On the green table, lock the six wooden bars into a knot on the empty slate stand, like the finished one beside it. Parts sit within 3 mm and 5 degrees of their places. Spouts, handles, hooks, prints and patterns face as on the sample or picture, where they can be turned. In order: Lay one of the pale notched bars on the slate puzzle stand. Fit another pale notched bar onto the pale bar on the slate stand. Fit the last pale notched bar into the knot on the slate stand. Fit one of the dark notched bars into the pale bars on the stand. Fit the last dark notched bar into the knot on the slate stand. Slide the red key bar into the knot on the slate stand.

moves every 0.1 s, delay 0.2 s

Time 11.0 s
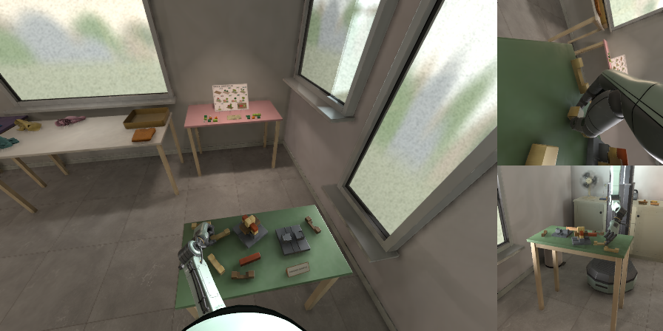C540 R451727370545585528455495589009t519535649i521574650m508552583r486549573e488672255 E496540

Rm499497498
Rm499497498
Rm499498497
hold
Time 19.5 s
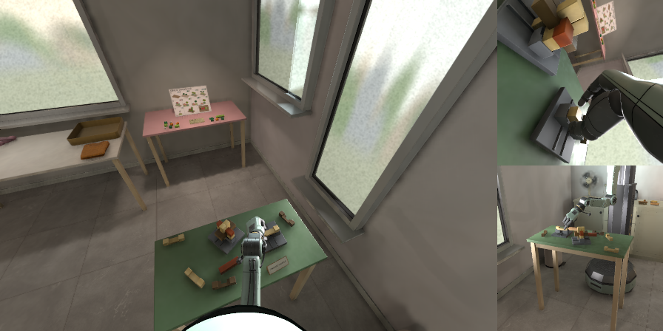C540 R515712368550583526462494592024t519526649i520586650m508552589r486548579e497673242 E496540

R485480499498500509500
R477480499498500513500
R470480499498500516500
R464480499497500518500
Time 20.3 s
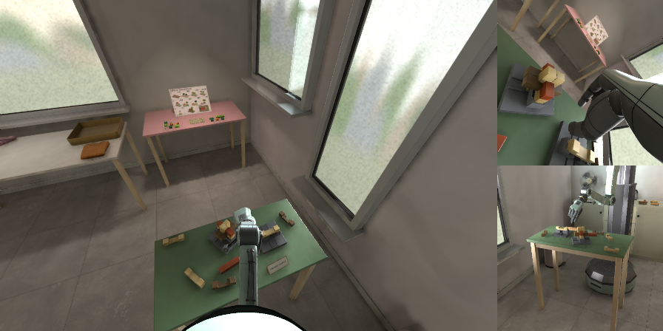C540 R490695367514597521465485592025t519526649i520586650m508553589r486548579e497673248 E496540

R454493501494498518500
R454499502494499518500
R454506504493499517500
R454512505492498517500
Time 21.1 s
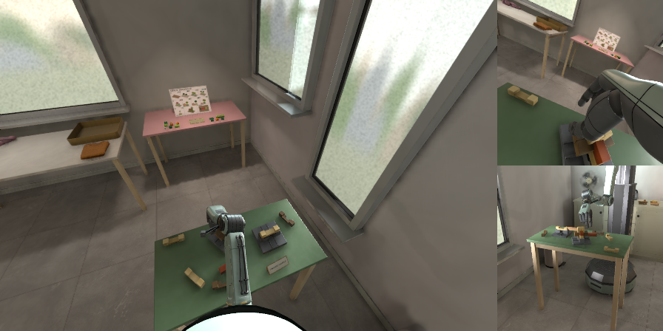C540 R448699369465594501469487594025t519526649i520586650m508553589r486548579e494671260 E496540

R458527508492501514500
R459529507492502513500
R464528506492502513500
R470526505493502512500
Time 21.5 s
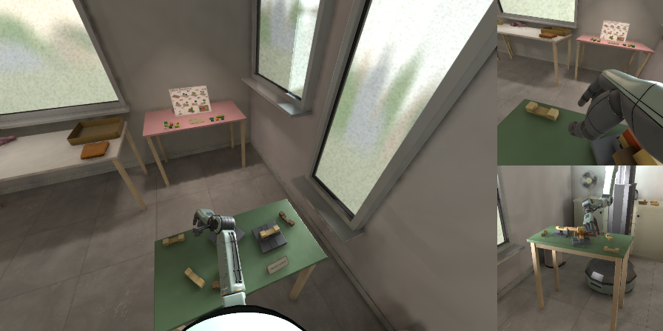C540 R429710372447584489471494596025t519526649i520586650m508553589r486549579e491669267 E496540

R479522503494502509500
R488516502496502506500
R495508501498502504500
hold
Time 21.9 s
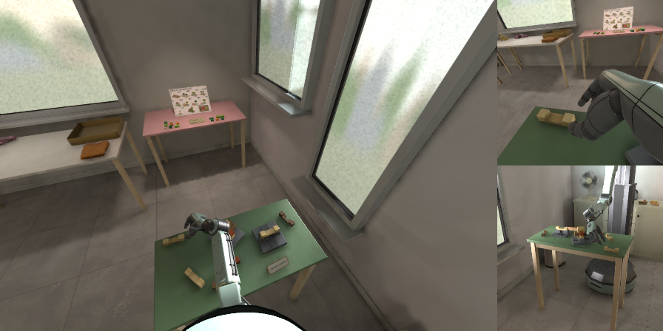C540 R418719374435574483474499596025t519526649i520586650m508553589r486549579e489667273 E496540

R501501500
hold
R500502500
R496507499
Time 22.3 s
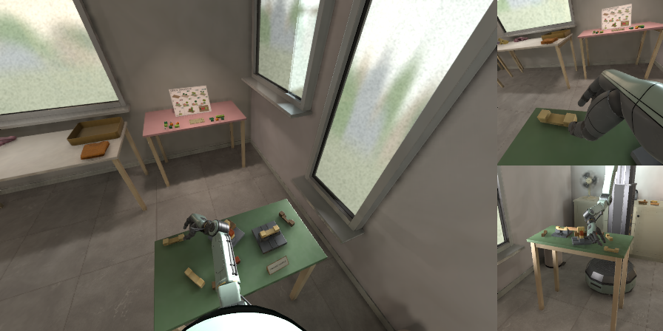C540 R418719374434573483475499597025t519526649i520586650m508553589r486549579e489667273 E496540

R493513498
R492513497
R492512497
R492511498
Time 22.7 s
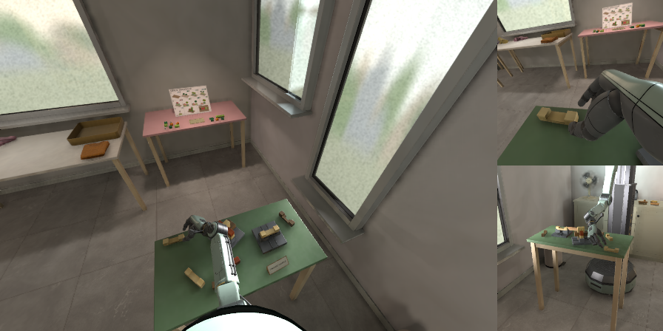C540 R415724373434573483475499597025t519526649i520586650m508553589r486549579e488667274 E496540

R494510499
R496506499
hold
hold
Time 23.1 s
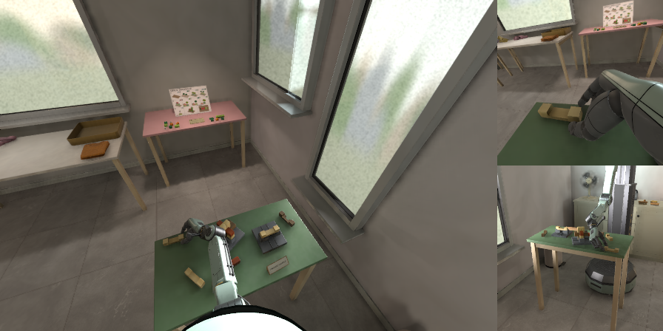C540 R413728372434573483475499597025t519526649i520586650m508553589r486549579e487666275 E496540

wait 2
Rt500502500i500496500
Rt500505500i501493500
Rt500505500i501493500
Rt500504500i501493500
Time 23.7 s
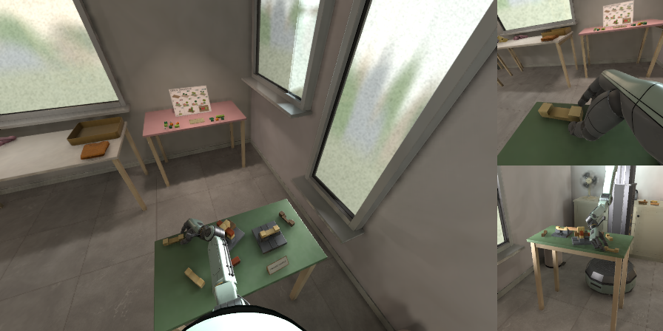C540 R412728372434573484475499597023t519527649i520584650m508553589r486549579e487667275 E496540

Rt500504500i500493500
Rt500504500i501493500
Rt500504500i501493500
Rt500503499i501495498
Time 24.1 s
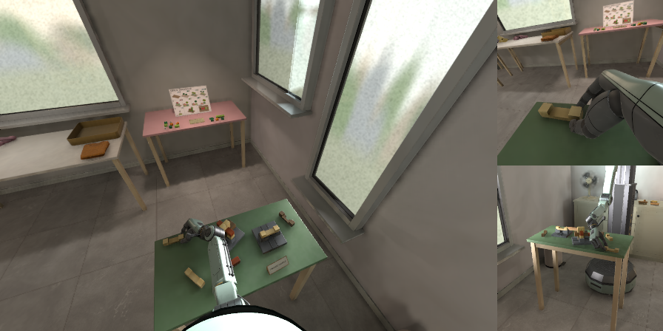C540 R412728372434573484475499597013t520532649i521575651m508553589r486549579e487667275 E496540

Rt501511497i502488496m500500497r500500498
Rt502520494i503481493m500500496r500500496
Rt502522493i503480492
Rt502522493i503479492m500500496r500500497
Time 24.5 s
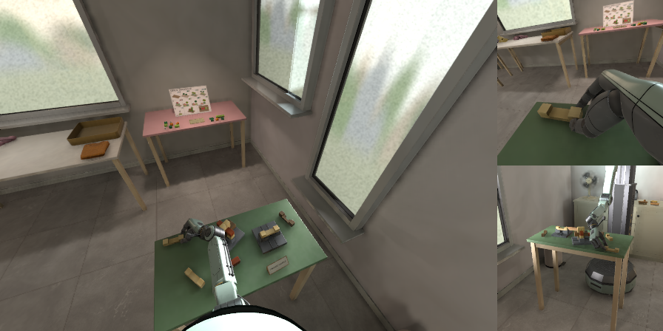C540 R413728372434573483475499597010t520534648i522572650m508553587r486549577e487667275 E496540

Rt502521494m500500496r500500497
Rm500500496r500500497
Rm500500496r500501497
Rm499497498r500497498
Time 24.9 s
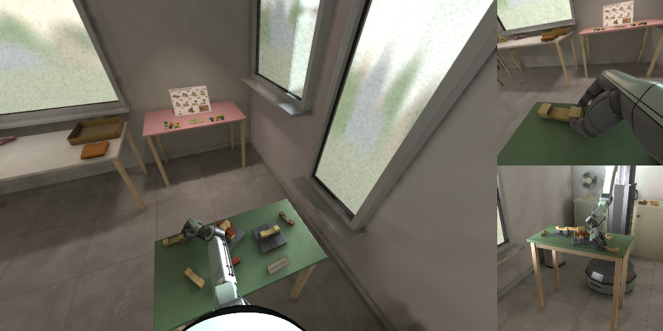C540 R412728372434573483475499597010t519534648i521572650m508553583r486549574e487667275 E496540

Rm499496498
Rm499497498r500497499
Rm499498497
hold
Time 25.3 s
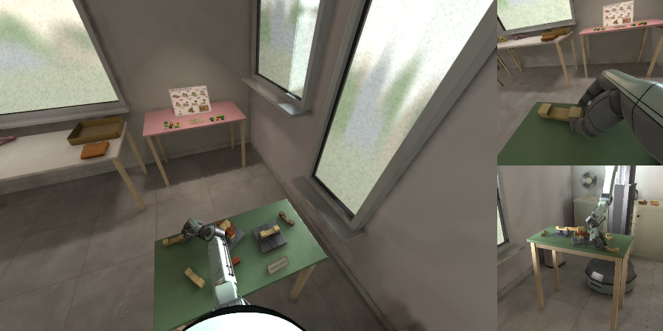C540 R412728372434573484475499597008t519534648i521572650m507550579r486546571e487667275 E496540

Rm500499499
hold
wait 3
R501492500499499499500
R504483500498499497500
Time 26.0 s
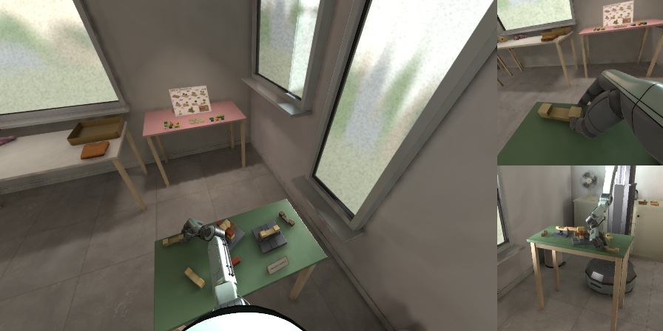C540 R412728372434573483475499597007t519534648i521572650m507548577r486545571e487667275 E496540

R512476501497498493500
R521473501495497489500
R530471501493498486500
R536470500493499483500
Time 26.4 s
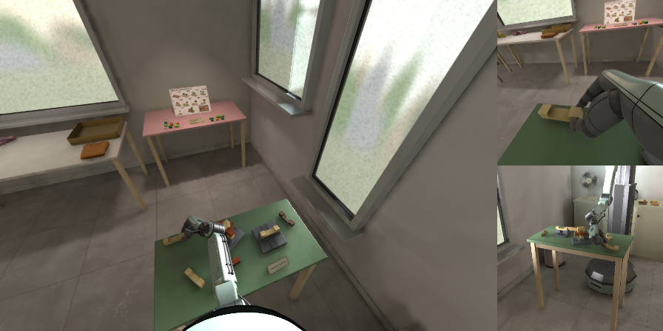C540 R418719372442578478472506596007t519534648i521572650m507548577r486545571e487667275 E496540

R538469498493500482500
R539470497493500482500
R540471496494501481500
R540471495495502481500
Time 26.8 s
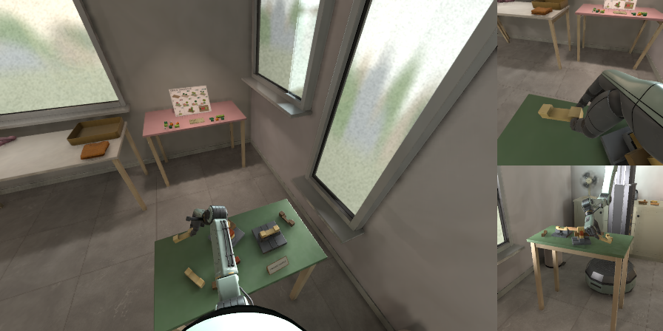C540 R435706371463588470476522595007t519534648i521572650m507548577r486545571e488665278 E496540

R540472492496503481500
R541473490496504481500
R542474488497505481500
R543475488499505482500
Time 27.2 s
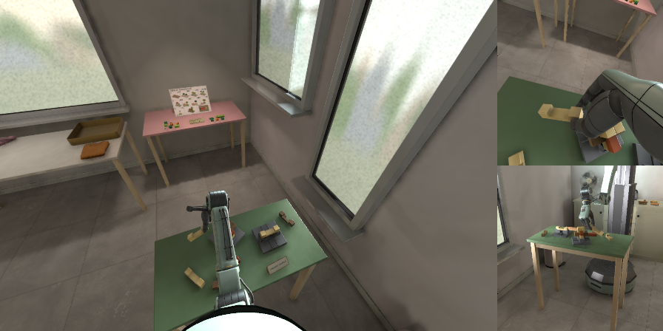C540 R452696368484593467488531594007t519534648i521572650m507548577r486545571e488664281 E496540

R545479490500506482500
R547483493501507482500
R547487497501508482500
R546491500501509482500
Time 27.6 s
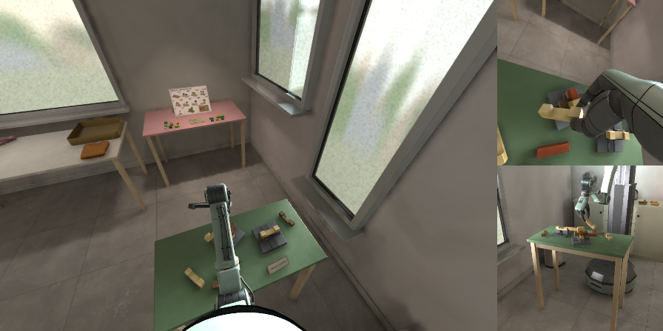C540 R474685363507594468508532595007t519534648i521572650m507548577r486545571e489664281 E496540

R543495504500510484500
R540497507499511485500
R537499509498513485500
R534501510497513486500
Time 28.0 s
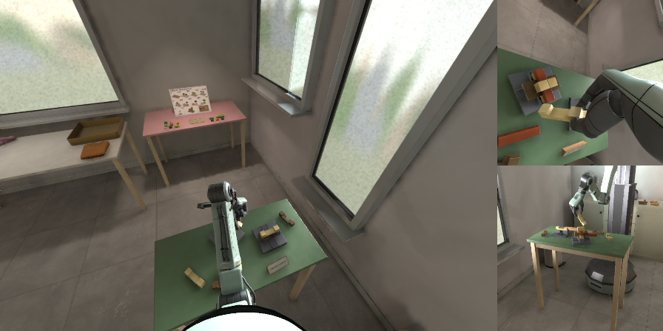C540 R494682364524591466530527592007t519534648i521572650m507548577r486545571e489664282 E496540

R532502508497513486500
R532501507497513486500
R531502504497514487500
R530504502497514487500
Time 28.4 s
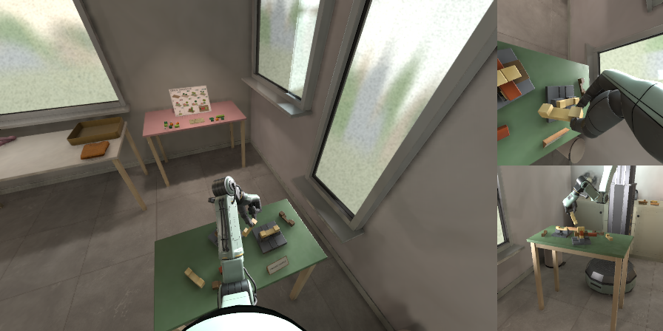C540 R509682367533583455553523582007t519534648i521572650m507548577r486545571e490661289 E496540

R528506501498513487500
R526509500499514487500
R522513499499515488500
R519517499499514489500
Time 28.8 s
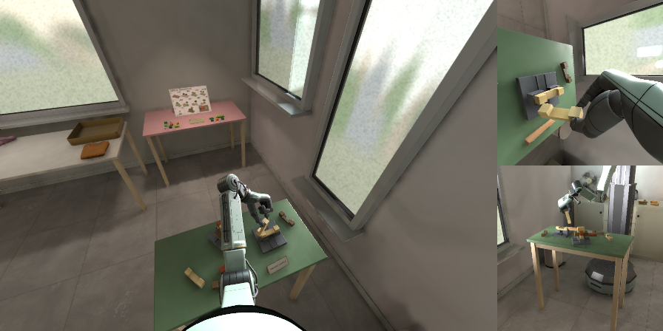C540 R522684367537575445573513567007t519534648i521572650m507548577r486545571e491658294 E496540

R515521500501514490500
R512522500502515490500
R507519500502513492500
R503516501502510494500
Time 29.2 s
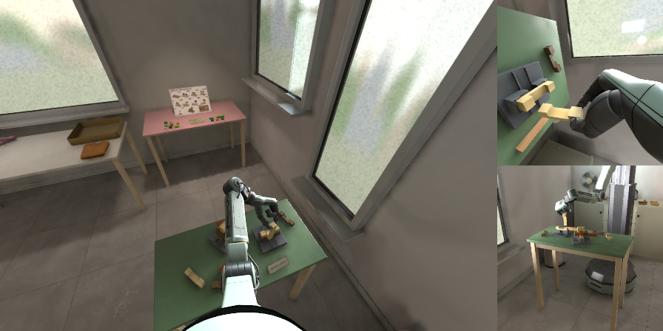C540 R528691366535570438586502551007t519534648i521572650m507548577r486545571e492654300 E496540

R501515501501506497500
R500513500
R500508500
R500502500501500500500
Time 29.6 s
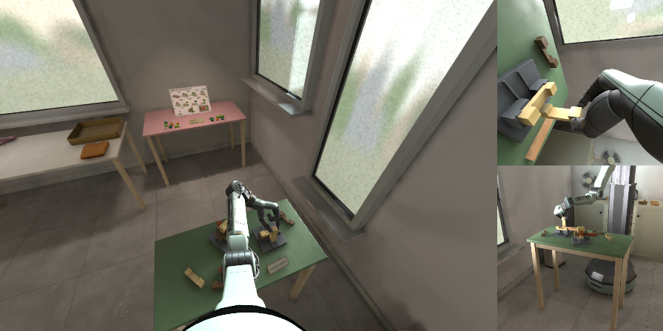C540 R529699366532568434592494539007t519534648i521572650m507548577r486545571e492650304 E496540

R500500500
R500500500500500500500
hold
R500500501
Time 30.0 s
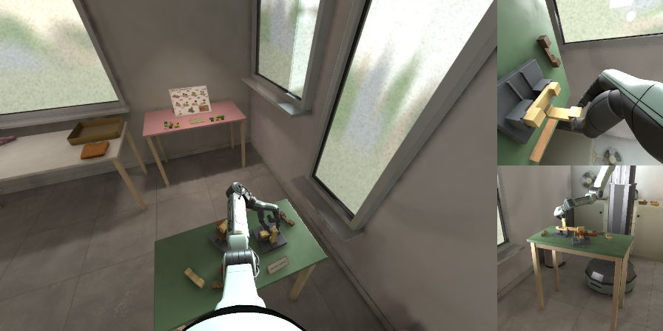C540 R529700366532568434592494539007t519534648i521572650m507548577r486545571e492651304 E496540

R500502503
R499504504500501500500
R499505503
R500505501
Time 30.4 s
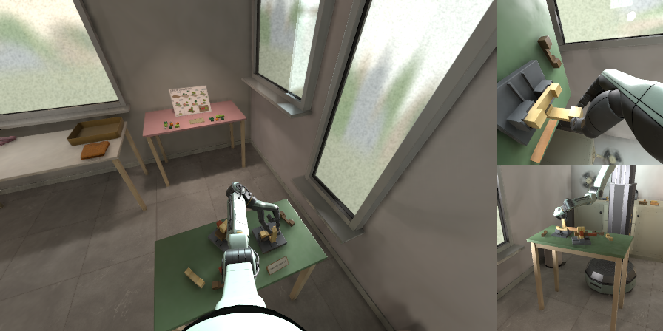C540 R529701367531568434592494538007t519534648i521572650m507548577r486545571e492649306 E496540

R500505500
R500504500
R500502500
hold
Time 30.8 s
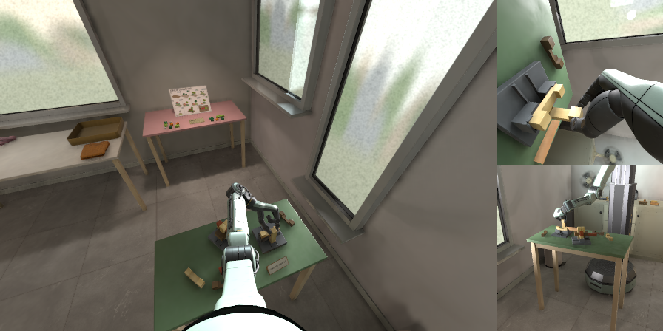C540 R529703368531568434592494538007t519534648i521572650m507548577r486545571e491648307 E496540

hold
hold
R500499500501500501500
R499499502
R498499504500500500500
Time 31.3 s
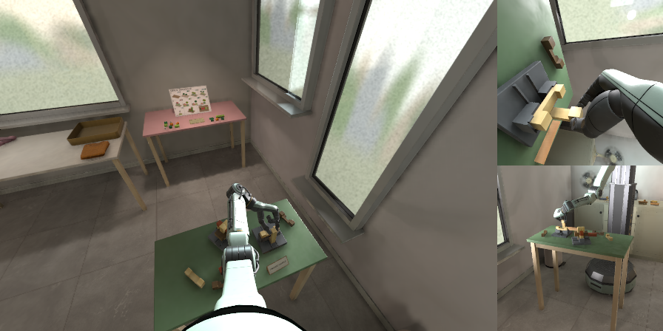C540 R529703368531569435592495538007t519534648i521572650m507548577r486545571e492649306 E496540

R497499506
R497500506
R498500505
R498499504
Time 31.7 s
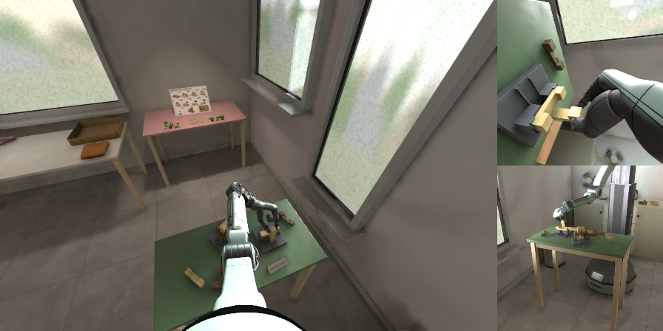C540 R528703370531569434592495538007t519534648i521572650m507548577r486545571e491646309 E496540

R498500504
R498500504
R499499503
hold
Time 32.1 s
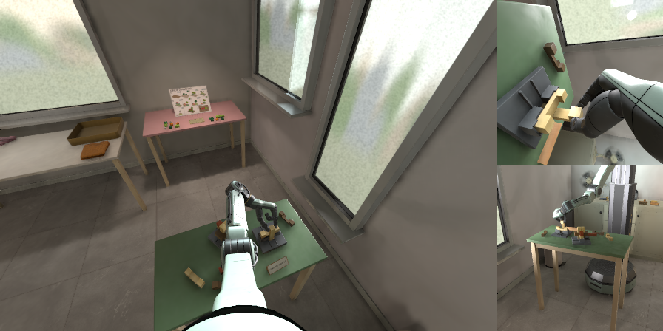C540 R527703372531569434592495538007t519534648i521572650m507548577r486545571e490644311 E496540

R500500500
hold
hold
Rt502516496i503484495
Rt501505499i501495499
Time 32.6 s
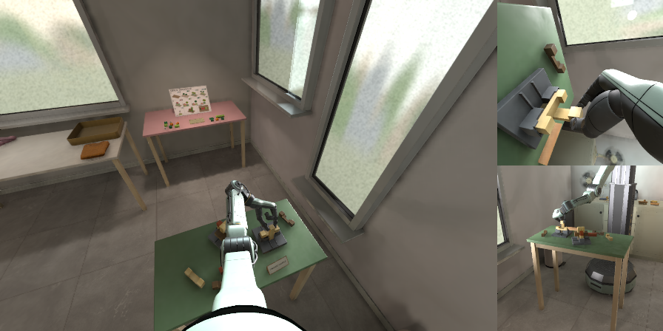C540 R527703372531569434592495538007t519534648i521572650m507548577r486545571e490644311 E496540

Rt500499500i500501500
hold
Rt500499500
Ri500500499
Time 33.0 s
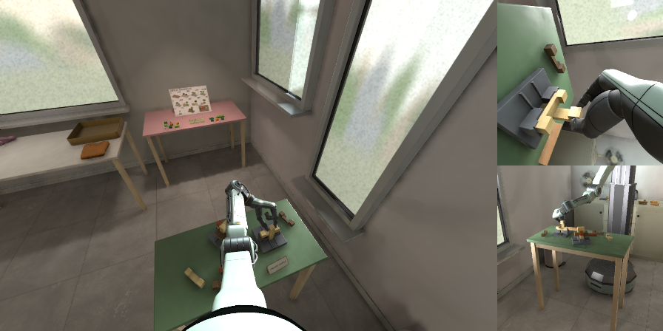C540 R527703372531569434592495538010t519532648i521574650m507548577r486545571e490644311 E496540

Rt500497500i499502500
Rt500494500i498509500m500501504r500501503
Rt500494500i498510500m501501505r500501505
Rt500497500i499507500m501503508r500501505
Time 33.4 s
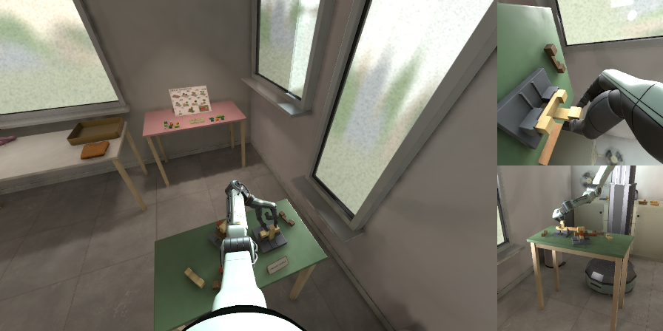C540 R527703372531569434592495538015t519529649i520577650m507548578r486546571e490644311 E496540

Rt500501500m501502505r500502505
Rm500500503r500502504
Rt500502500m500500503
hold
